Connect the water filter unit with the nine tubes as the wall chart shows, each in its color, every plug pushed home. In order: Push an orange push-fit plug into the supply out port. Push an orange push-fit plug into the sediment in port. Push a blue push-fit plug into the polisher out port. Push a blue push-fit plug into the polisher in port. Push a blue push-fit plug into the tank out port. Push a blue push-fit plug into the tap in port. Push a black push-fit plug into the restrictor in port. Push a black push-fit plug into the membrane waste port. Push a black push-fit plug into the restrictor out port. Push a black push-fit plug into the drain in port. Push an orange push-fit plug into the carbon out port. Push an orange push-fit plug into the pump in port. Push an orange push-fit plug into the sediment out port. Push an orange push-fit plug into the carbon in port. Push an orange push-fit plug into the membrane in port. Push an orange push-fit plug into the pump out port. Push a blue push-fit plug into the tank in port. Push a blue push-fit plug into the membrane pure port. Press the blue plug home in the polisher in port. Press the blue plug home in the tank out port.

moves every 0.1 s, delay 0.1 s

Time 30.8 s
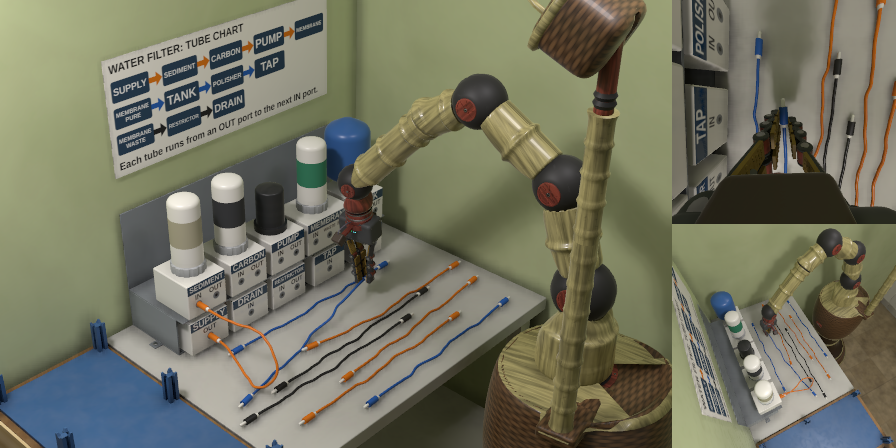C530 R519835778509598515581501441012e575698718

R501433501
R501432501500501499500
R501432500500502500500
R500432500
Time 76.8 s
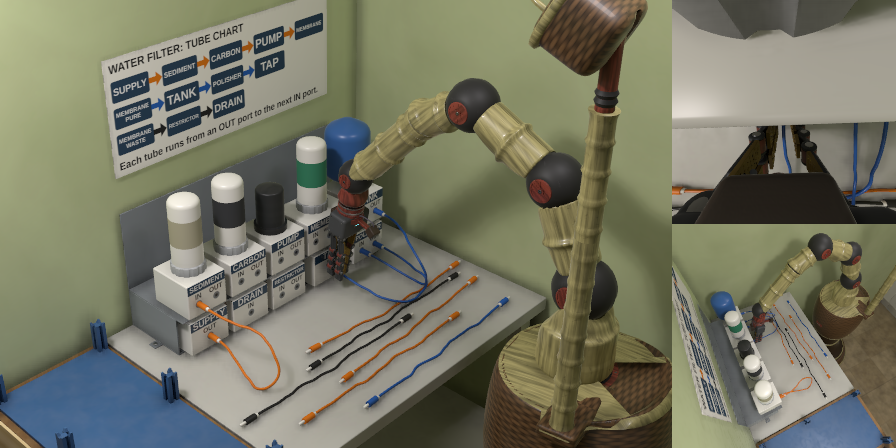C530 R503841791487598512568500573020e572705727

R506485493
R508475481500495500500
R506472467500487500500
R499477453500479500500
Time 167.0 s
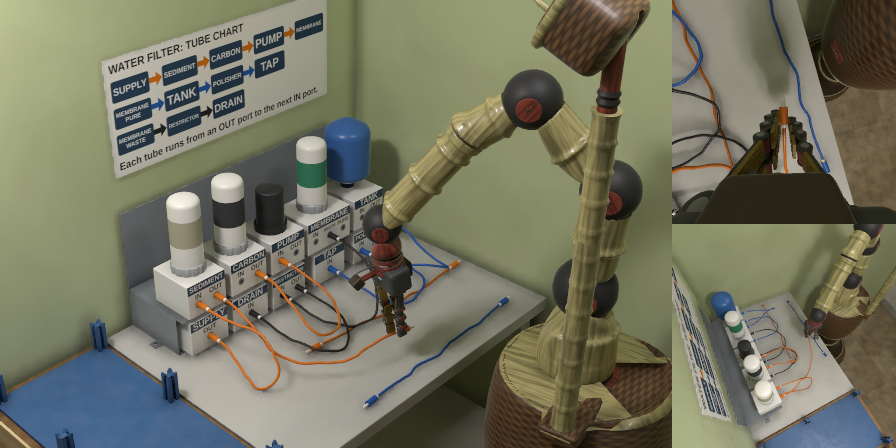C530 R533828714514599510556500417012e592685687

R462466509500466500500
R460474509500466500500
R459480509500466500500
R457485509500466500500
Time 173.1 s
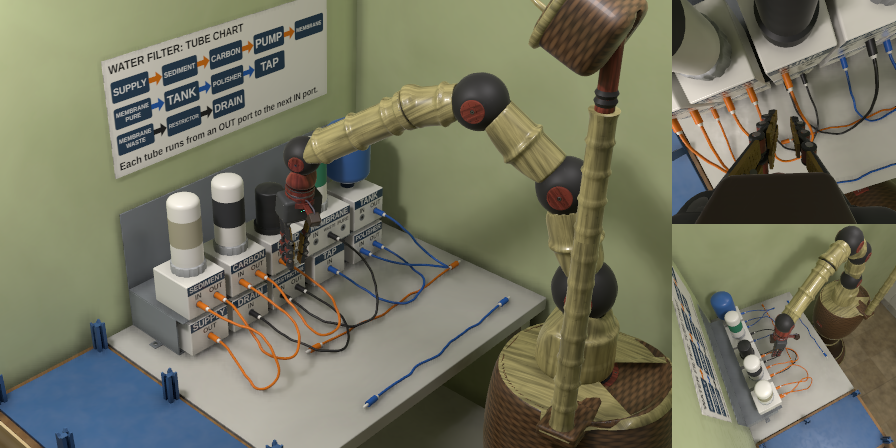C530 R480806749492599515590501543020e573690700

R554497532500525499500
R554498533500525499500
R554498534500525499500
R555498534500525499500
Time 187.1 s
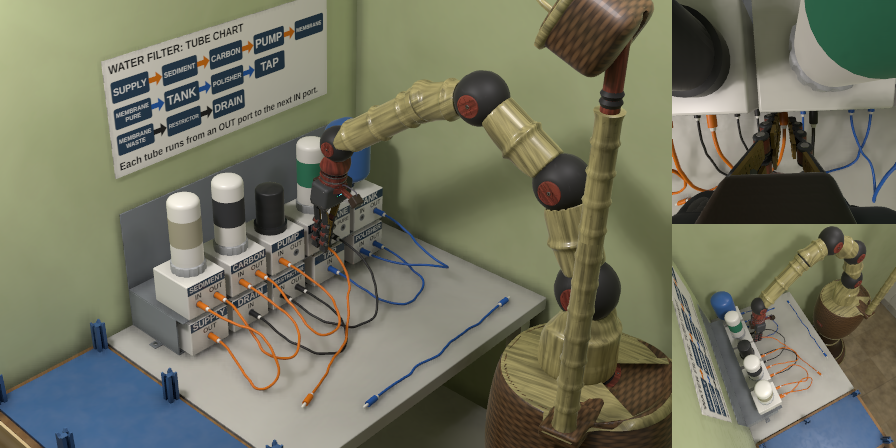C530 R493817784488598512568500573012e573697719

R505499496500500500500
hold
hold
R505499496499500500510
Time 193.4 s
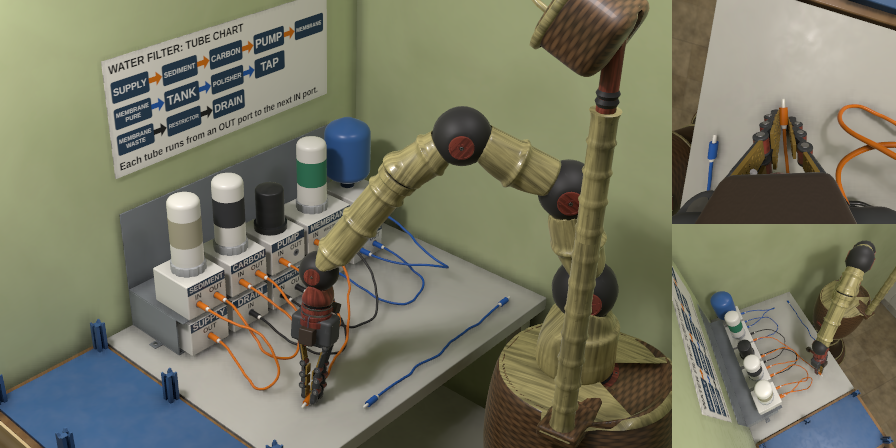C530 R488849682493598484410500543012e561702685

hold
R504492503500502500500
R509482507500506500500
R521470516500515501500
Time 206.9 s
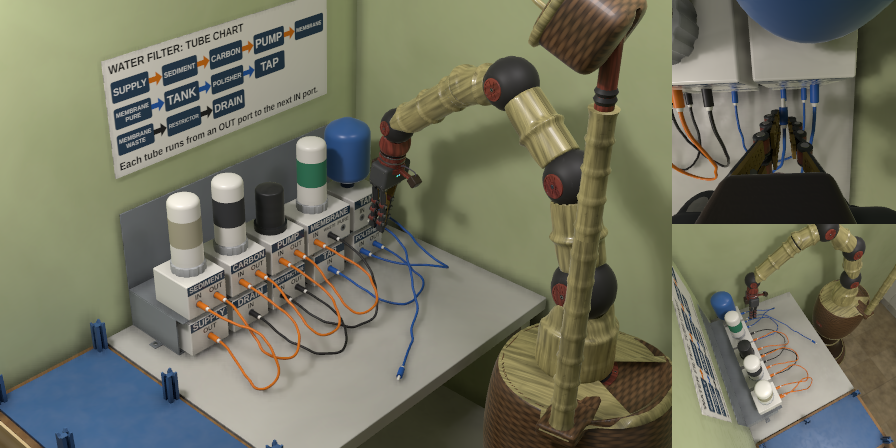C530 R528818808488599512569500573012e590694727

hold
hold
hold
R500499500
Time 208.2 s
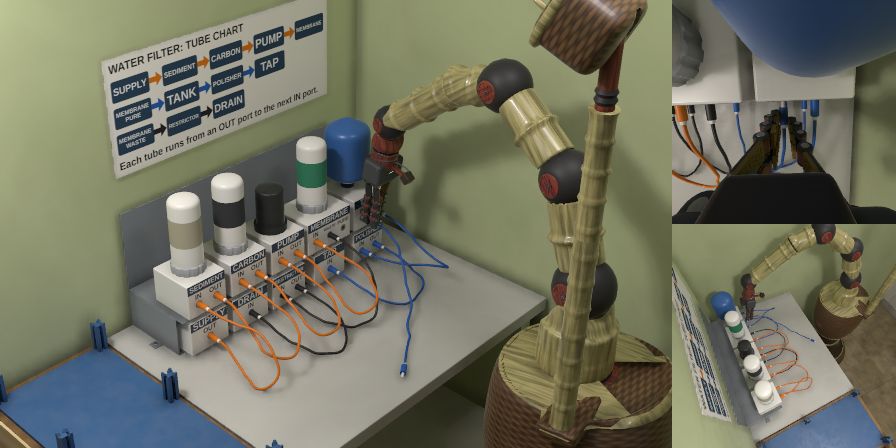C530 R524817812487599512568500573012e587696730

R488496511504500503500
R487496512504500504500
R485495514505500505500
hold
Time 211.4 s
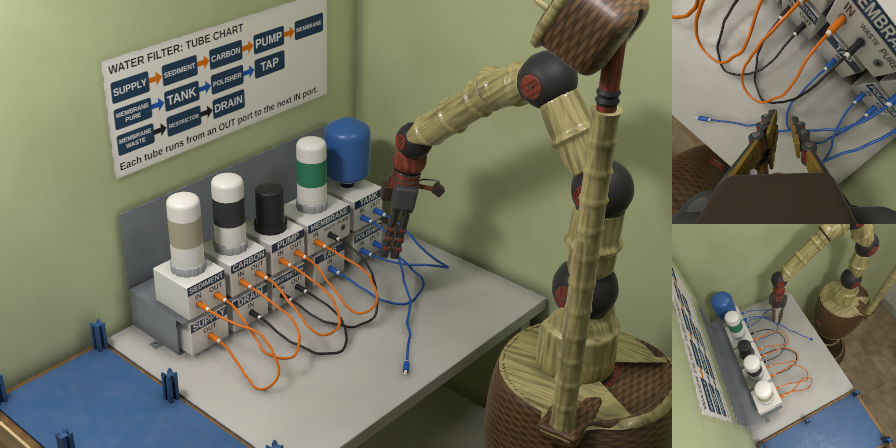C530 R532811763483599499485499599020e602681702

R507510442499466500500
R507513443499466500500
R507516444499465500500
R507518446499465500500
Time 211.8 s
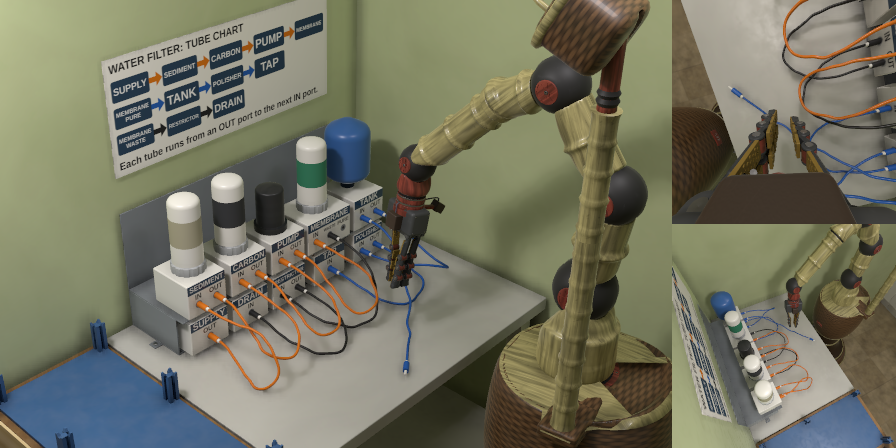C530 R535816739486599491439498580020e606680693

R506521447498466500500
R507523449498467500500
R506525453499468500500
R505522462499473500500
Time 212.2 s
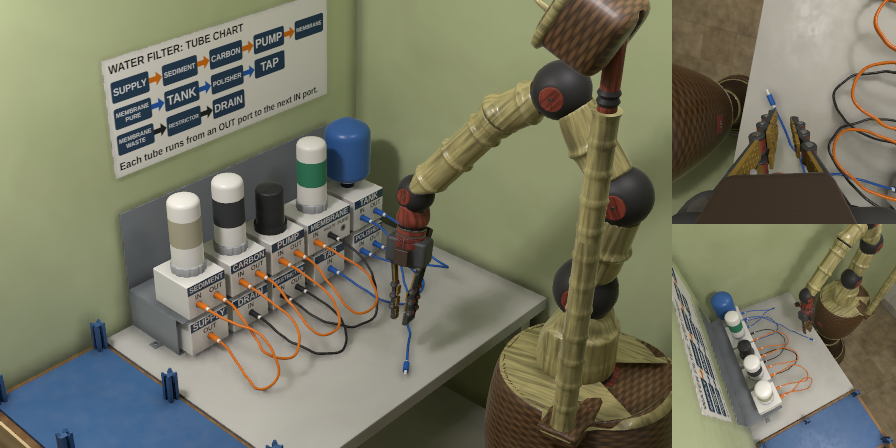C530 R537825716493599485409499541020e605681689

R505517473499481500500
R503509484499488500500
R503503493
hold
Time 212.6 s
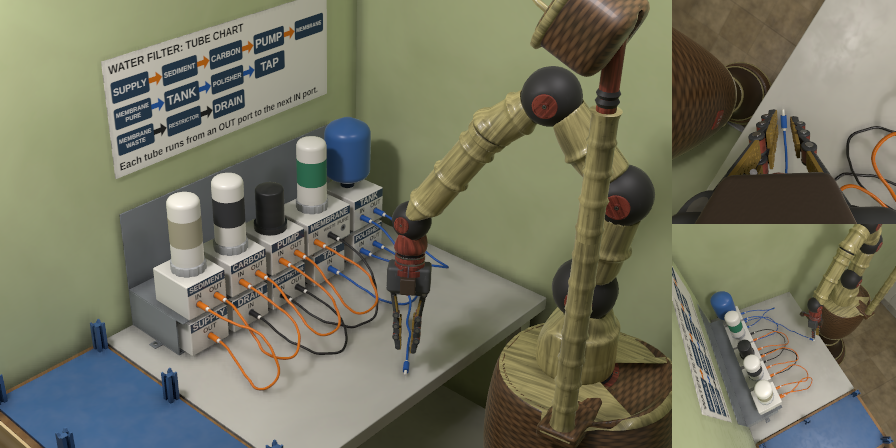C530 R539833704498599484401500512020e601684688

hold
hold
hold
hold
hold
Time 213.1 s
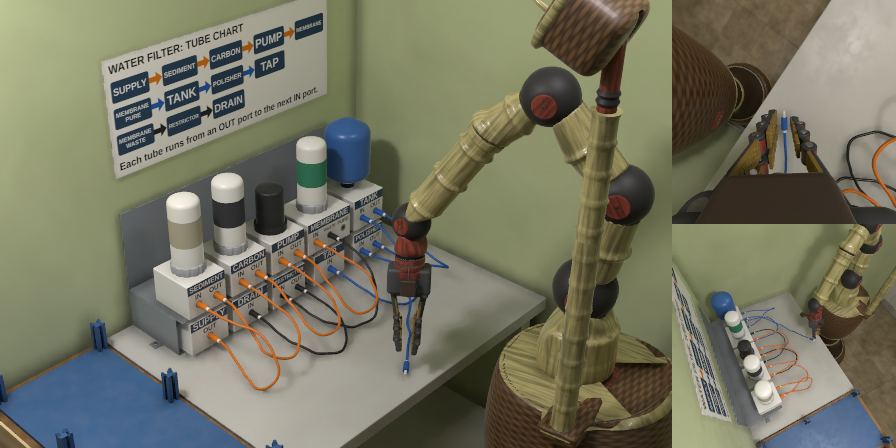C530 R539833703498599483401500511020e601684688

R502498501
hold
hold
hold
R502507506500501501500
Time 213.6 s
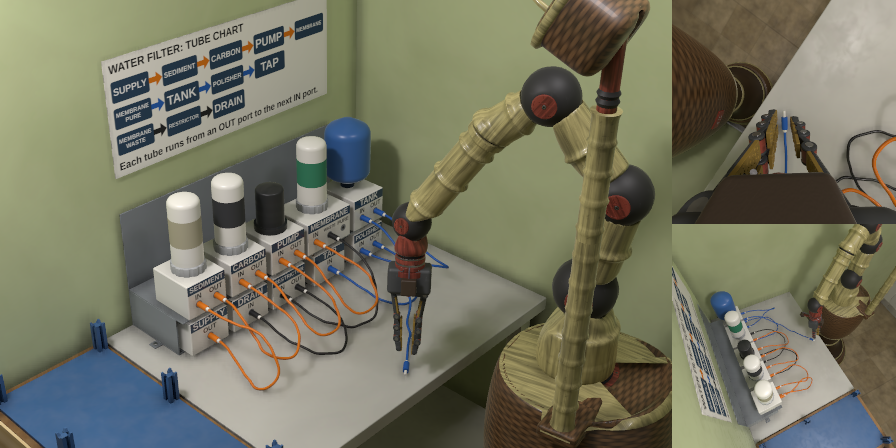C530 R539833703498599483401500511020e601684688

R503515513
R503523517500501500500
R503526516500502500500
R503524510
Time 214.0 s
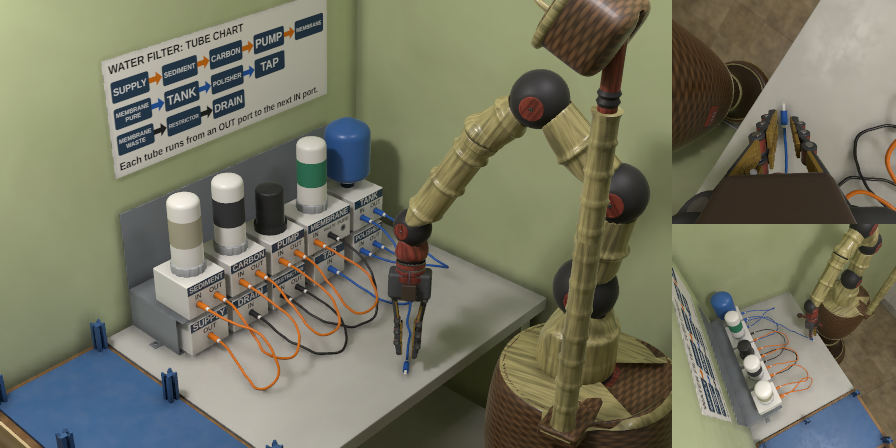C530 R540841709498598483401500512020e596686692

R503518504
R501512501
R502509500
R501505500
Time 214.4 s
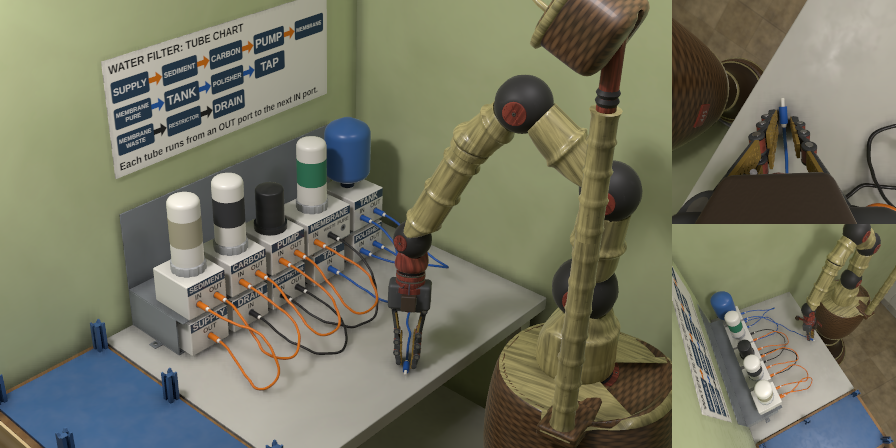C530 R540849711498598483401500513020e590691696

hold
R501502500500500500480
hold
hold
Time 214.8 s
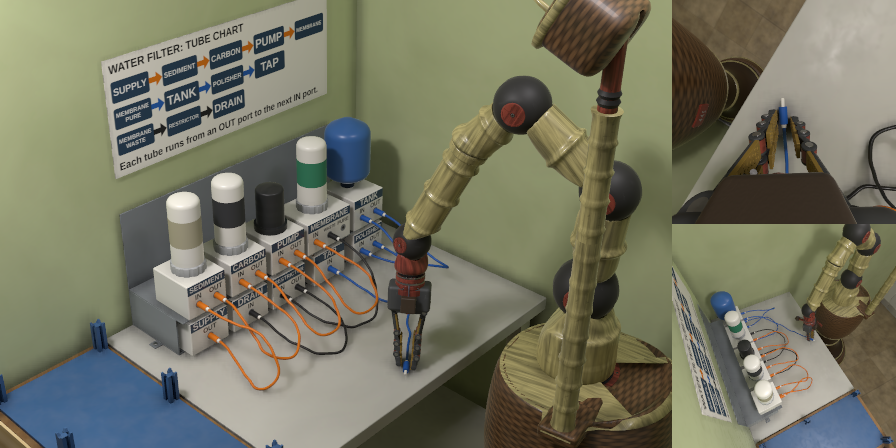C530 R540849711498599483401500513020e589691696

hold
hold
hold
hold
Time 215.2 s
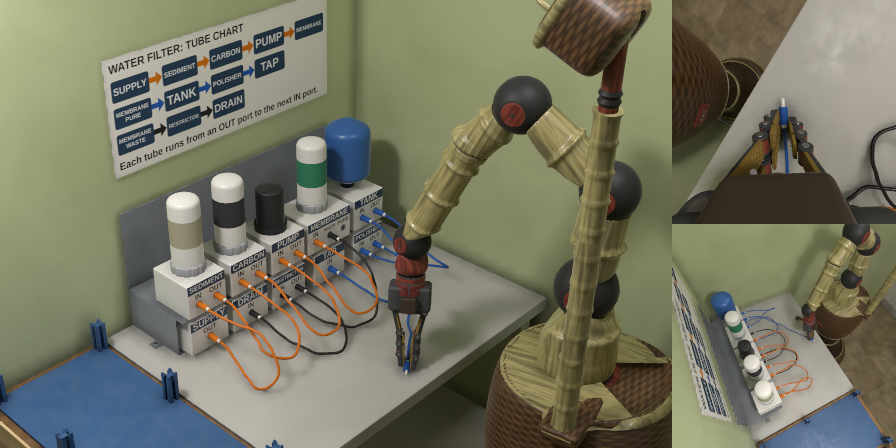C530 R540849711499599483401501514013e589691697

hold
R500501500
hold
hold
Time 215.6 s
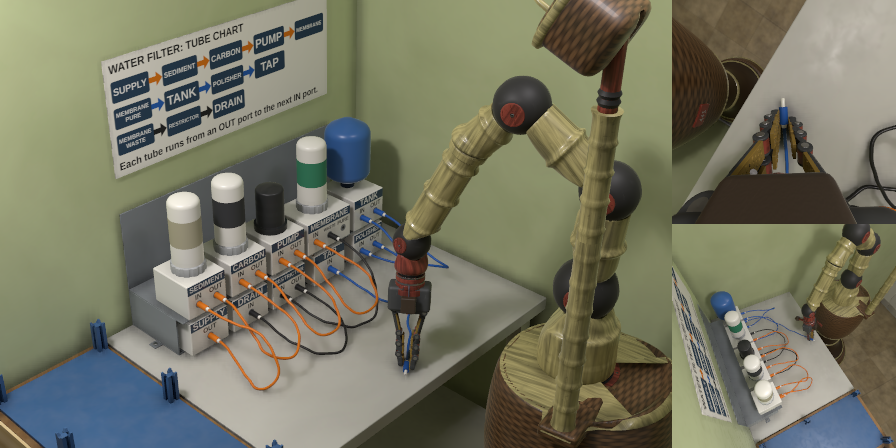C530 R540849711498599483401501513012e589692697

hold
R500490501500502501500
R500478504500506501500
R499462511499514501500
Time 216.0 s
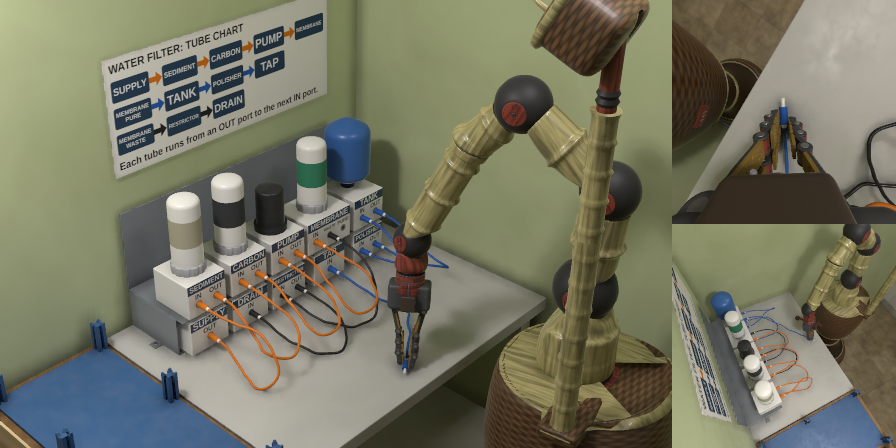C530 R539847711497599483401500516012e590691696

R498452520499523500500
R496450528500530500500
R494456533500533499500
R492463537500534499500
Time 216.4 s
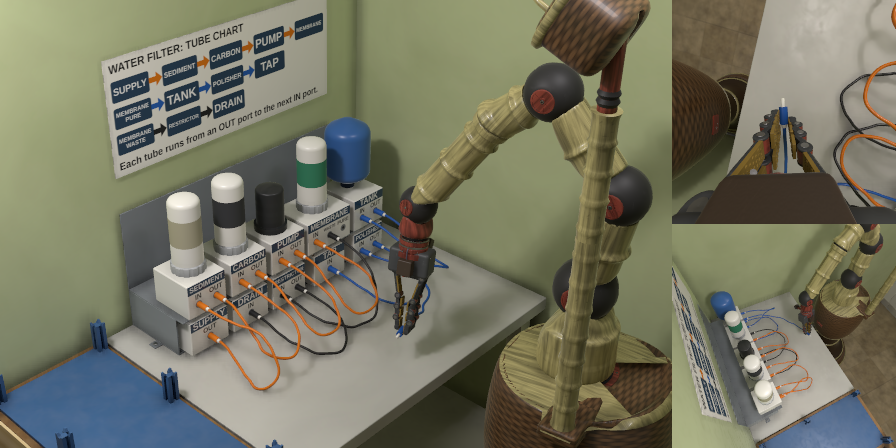C530 R538828720490598485413499549012e602683692

R491469541500535499500
R492476542500535499500
R492481544500534500500
R492486545501534500500
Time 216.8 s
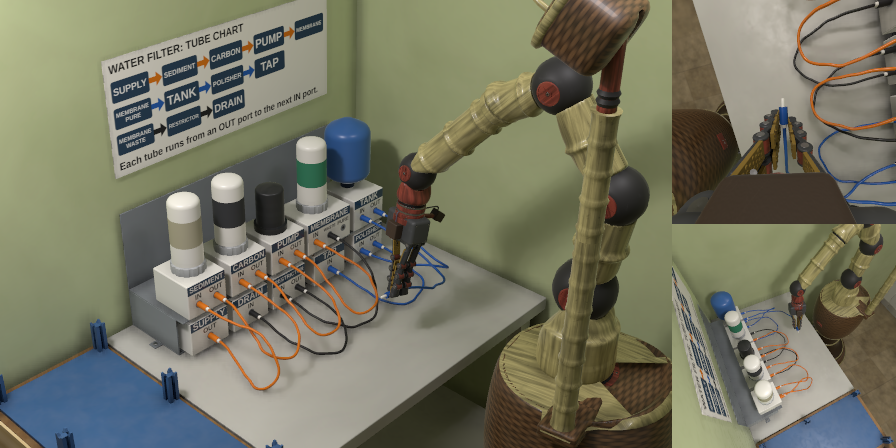C530 R534817737485598490448501585012e606680693

R491489546501535500500
R491493547501535500500
R491495548501534500500
R491496548501534500500
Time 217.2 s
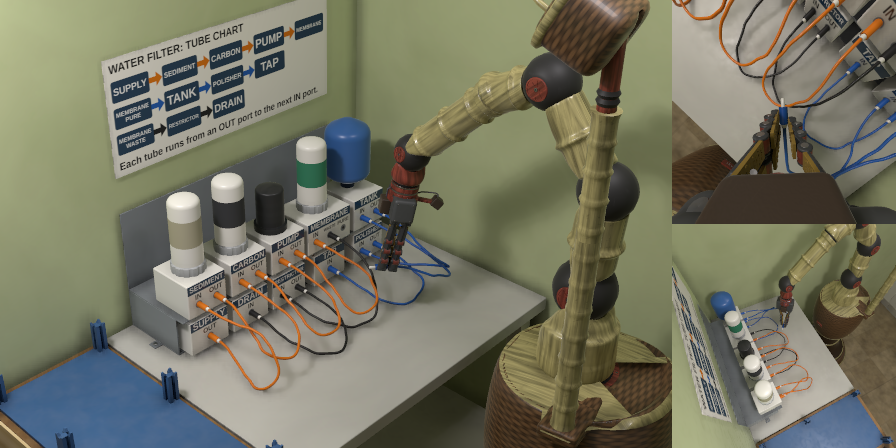C530 R530813757482598499496501600012e603681699

R491496548501534500500
R490496549501534500500
R489498549501534500500
R486502546501529500500
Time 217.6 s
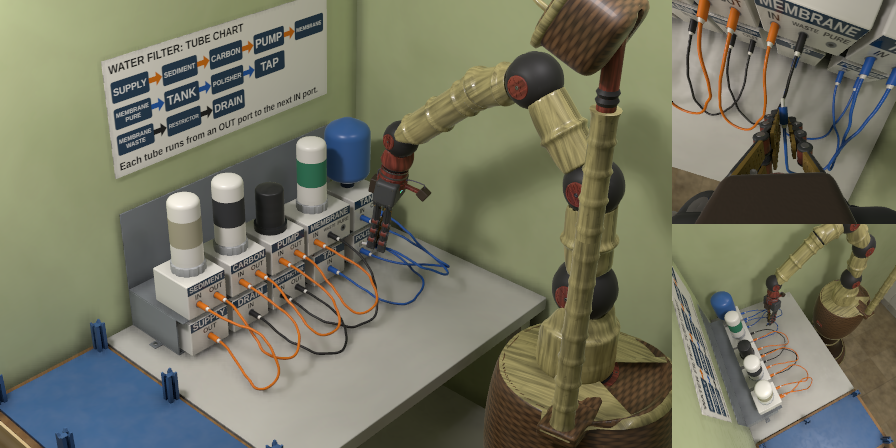C530 R525812778484598507544501590012e597684708

R484508541501522500500
R483511531501514500500
R485511521501507501500
R491507509
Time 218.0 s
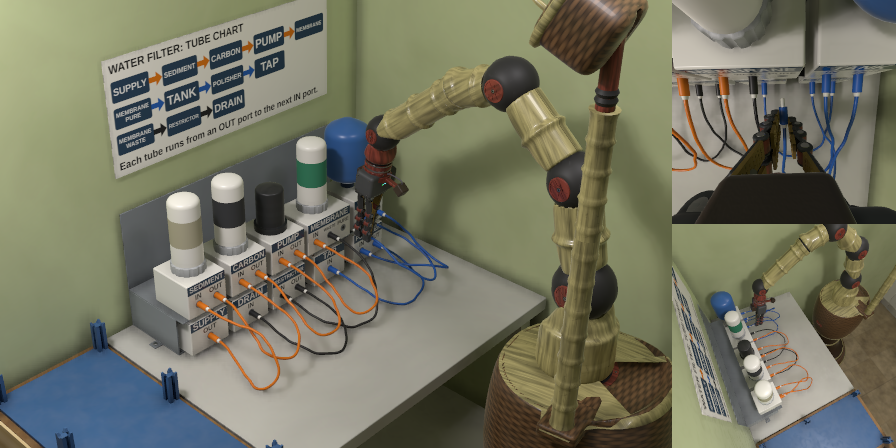C530 R518816794487599511568501573012e588690719

hold
hold
hold
hold
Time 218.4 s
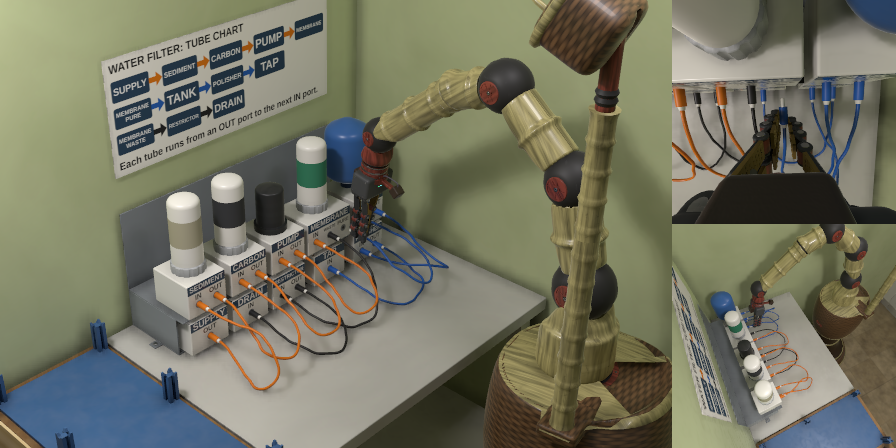C530 R517817795486598512568501573012e586692721

R500499500
hold
R500498499
hold
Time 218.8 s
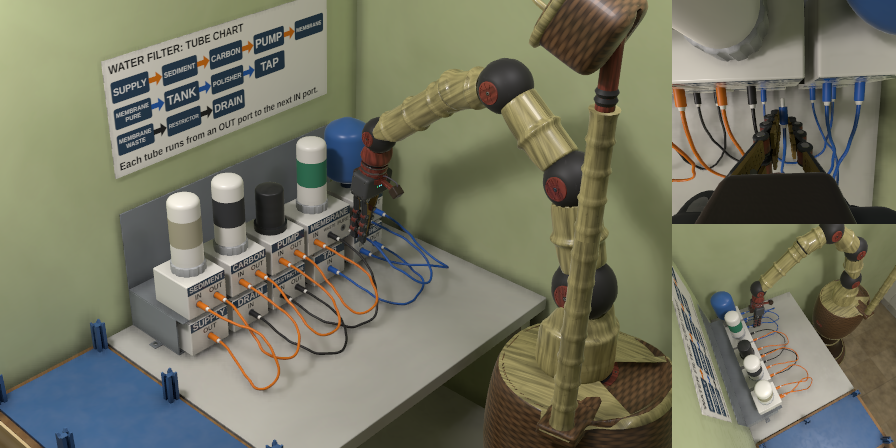C530 R517817795486598512568501573012e586692721

hold
hold
R496498504500500499500
R492497508
R490498509500500499500
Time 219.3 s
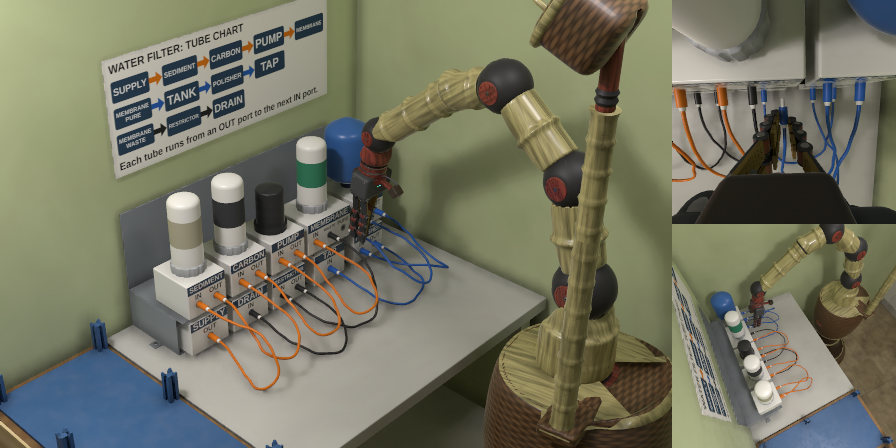C530 R516817796487598512568500573012e585693722

R492499507
R493498506
R494497507501500501500
R491496509502500503500
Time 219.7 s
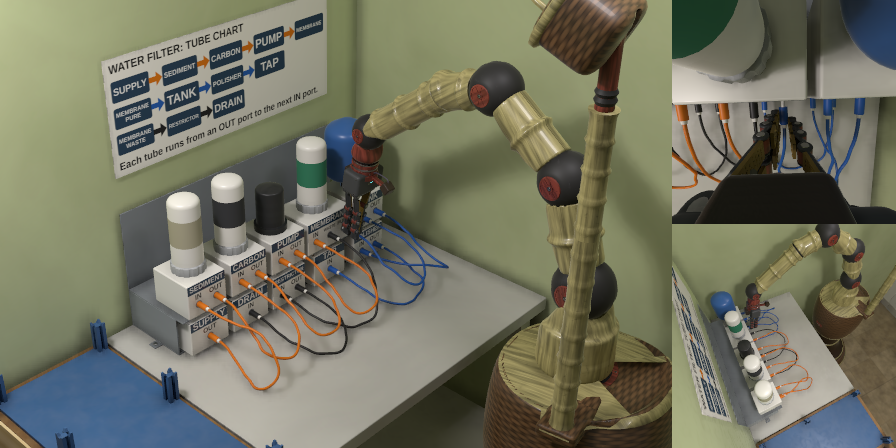C530 R512817799488599511569500573012e582695724

R487496512504500504500
R486495514504500504500
R483495516505500505500
R483495516
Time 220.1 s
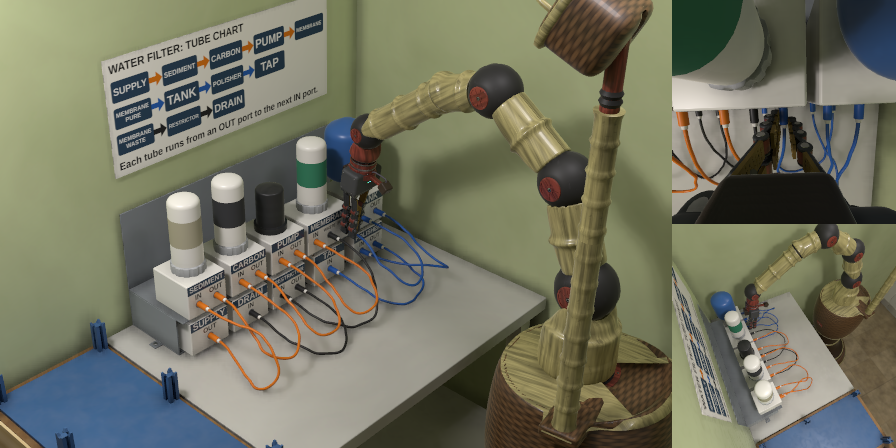C530 R511817800488599512569500573012e580697726

R488495512
R493495507503500503500
R498496502501500501500
R502497499500500501500
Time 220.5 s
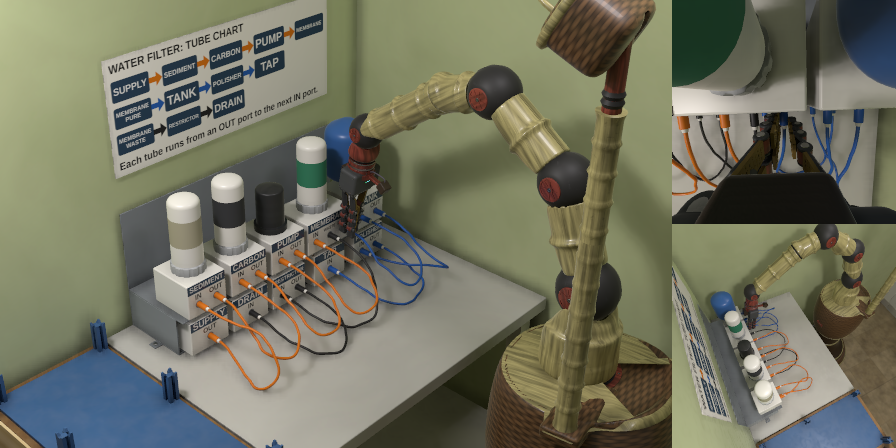C530 R510817801487598512569500573012e580698727

R505498496500500500500
R505498495
hold
hold
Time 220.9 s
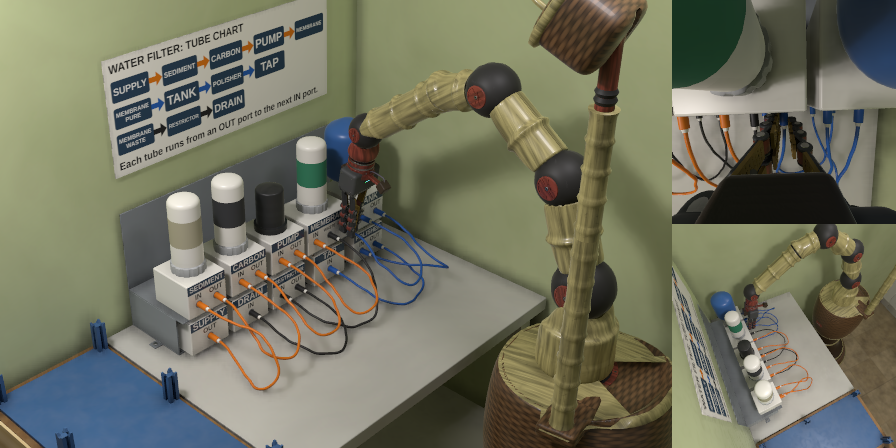C530 R510817801488598512569499573012e581696725

R505498495499500500510
R505498495499500500508
hold
hold
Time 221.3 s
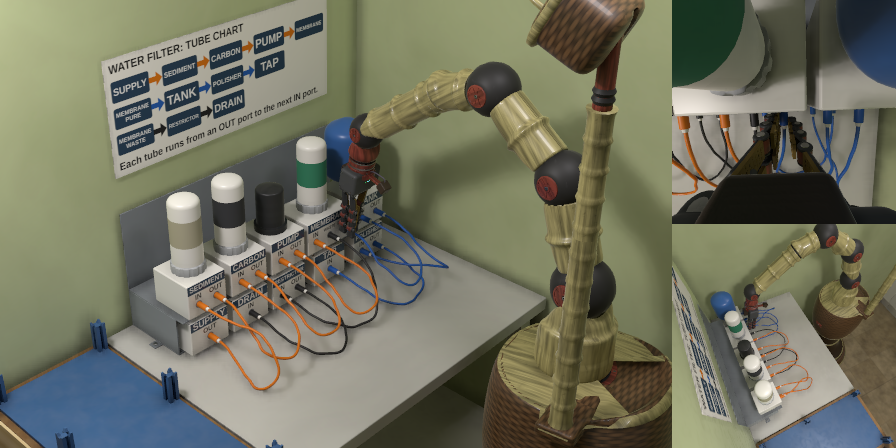C530 R510818801487598512569500573012e582696725

hold
hold
R501496499
R505487496
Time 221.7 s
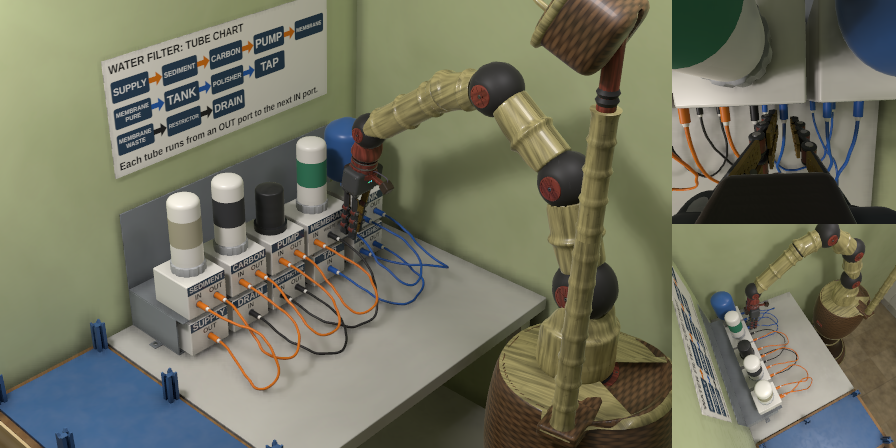C530 R511817800487598512569500573020e582696725

R511476490
R516468485
R521465480500500500510
R525463476
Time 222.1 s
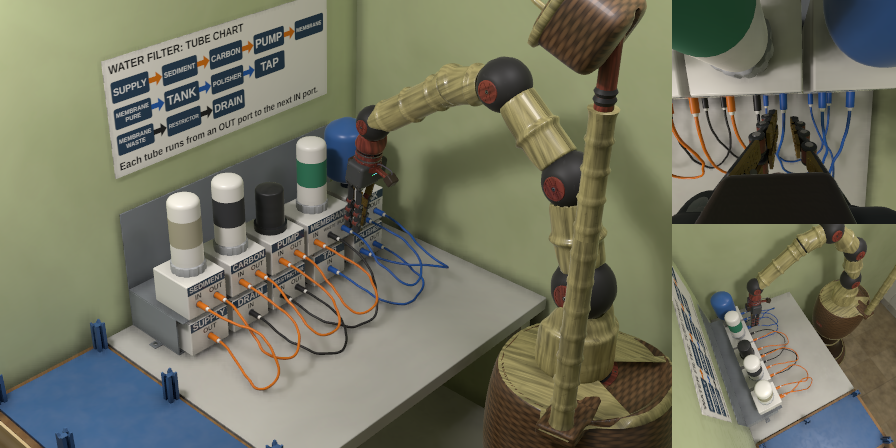C530 R515809797487598512569500573020e587690719

R528462473500500499519
R530461471
R529464472499500499527
R527467474
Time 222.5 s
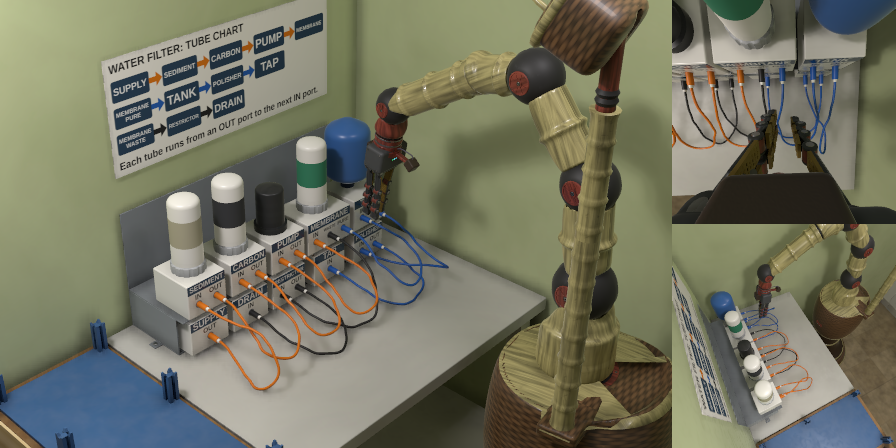C530 R526794786487598513569499573024e599681706

R522473480499500500518
R515480486
R509489491
R504495496
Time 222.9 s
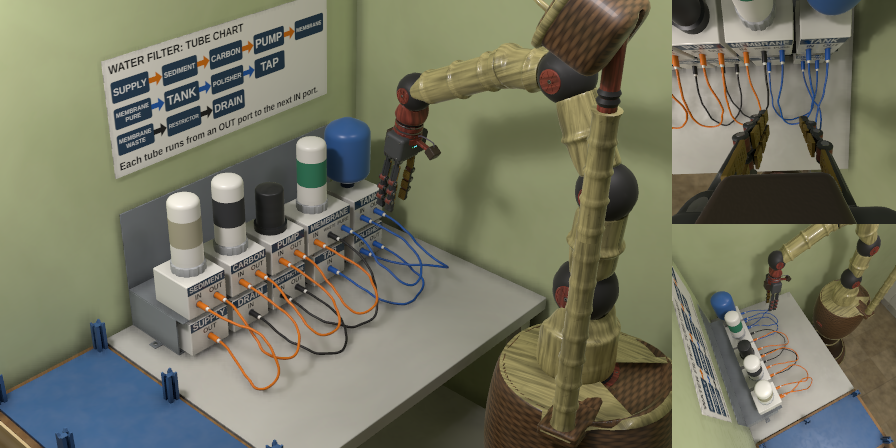C530 R535782777487598512569500573050e609676695

hold
hold
hold
hold
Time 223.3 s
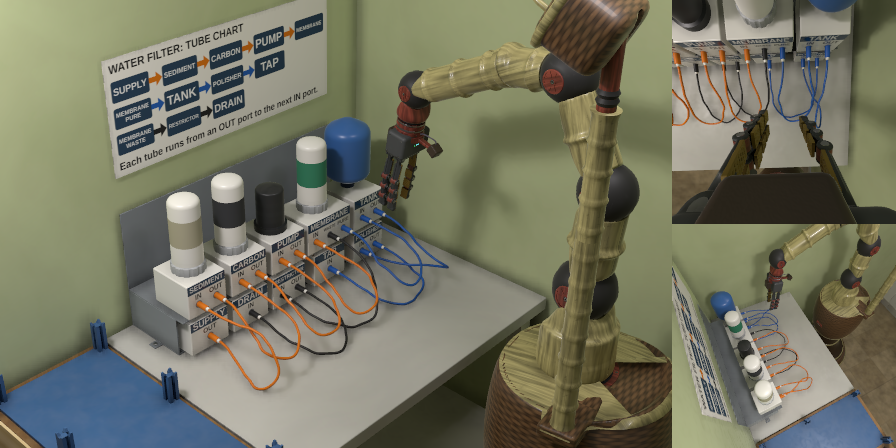C530 R536782776487599512569500573050e610676694

R503498499
R503498499
hold
hold
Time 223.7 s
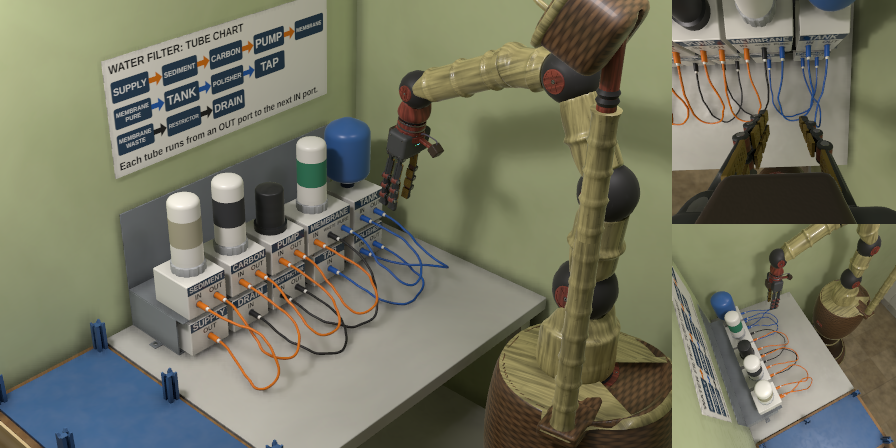C530 R537781776488599512569500573050e610676694

hold
R499504510500500500495
R497511521500500500487
R495519533
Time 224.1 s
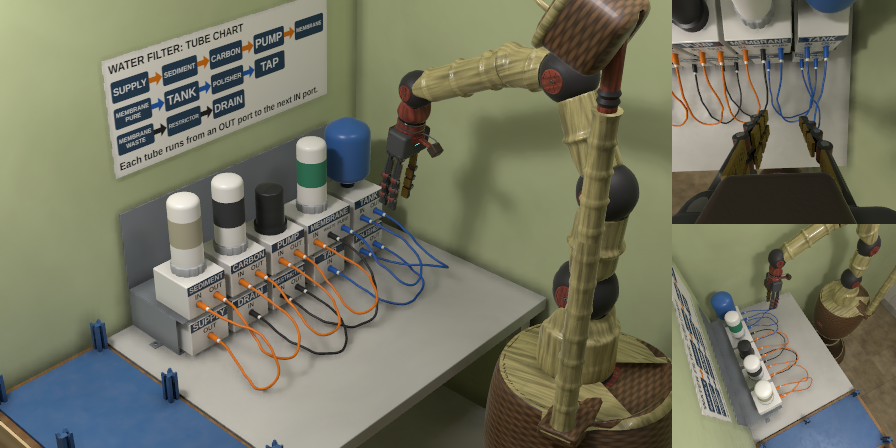C530 R536783778488599512569500573050e610676695

R493523540501500500480
R492525542501500500500
R492525540501499500482
R491525536
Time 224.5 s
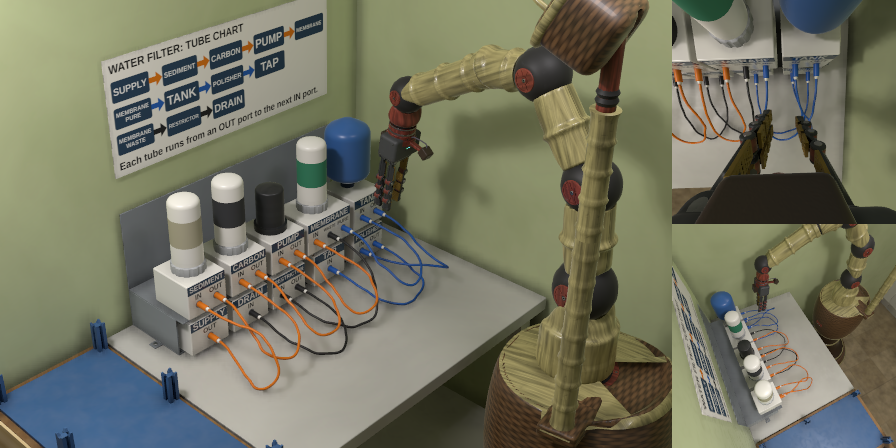C530 R533793795488599511568500573033e601681709

R490525531501500501497
R490523524
R491519518
R495510510
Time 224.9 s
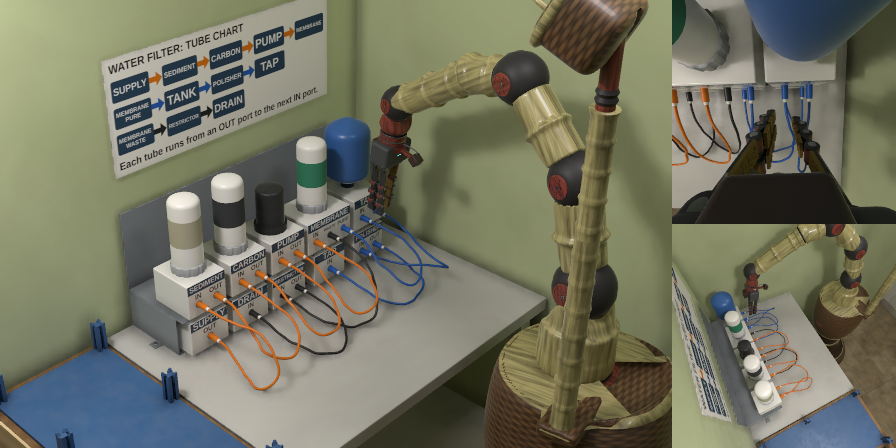C530 R528804808488599511568500573026e593689722

hold
hold
R501497498
hold
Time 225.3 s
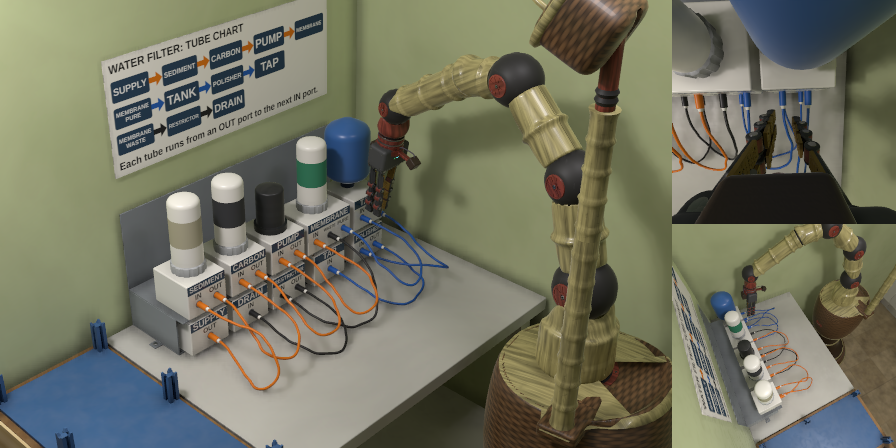C530 R528806810488599512568500573026e591691725

hold
R499499500
R499499499
R499498499
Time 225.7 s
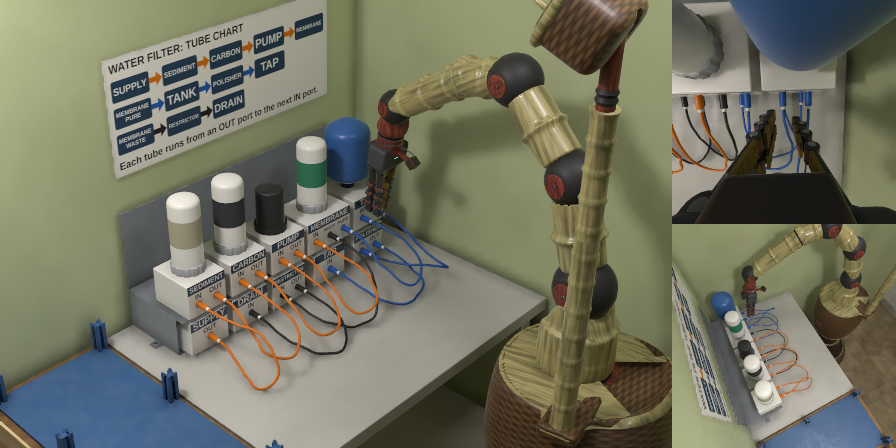C530 R527806810488599512568500573026e591691725

hold
hold
hold
R500510499
R500522500
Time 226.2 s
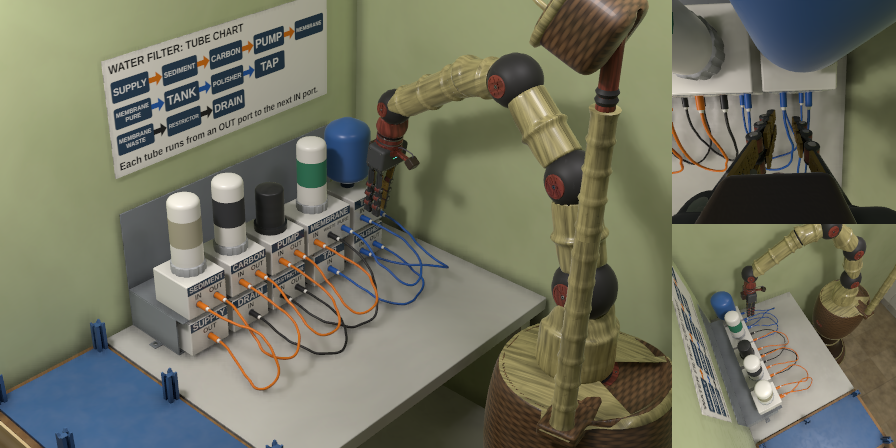C530 R527806810488599512568500573026e591691725

R499532500
R498534501
R498536500
R498534501
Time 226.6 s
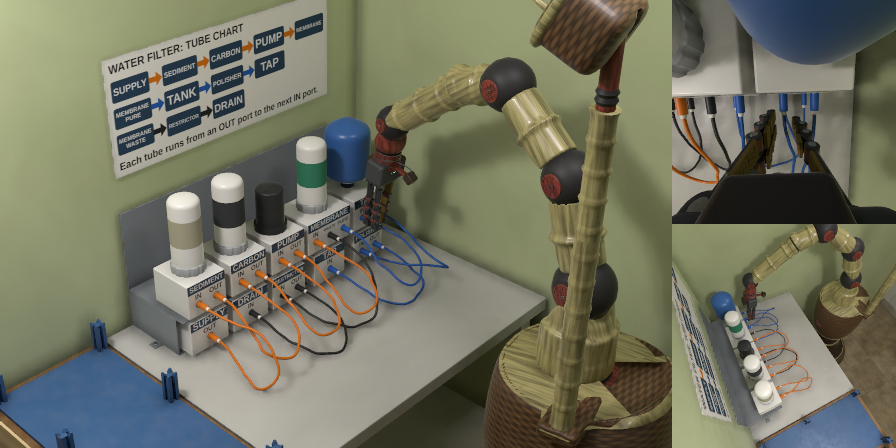C530 R526819810488599512568500573026e588696729

R498532501
R498529502500500501497
R497524502
R497519503
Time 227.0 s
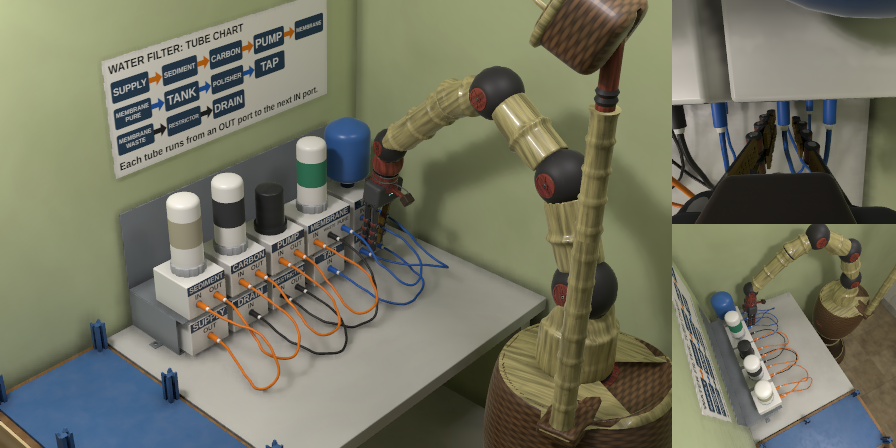C530 R525833811488599511568500573026e584702735

R496515503501500500496
R496513503
R498508500
R500501499
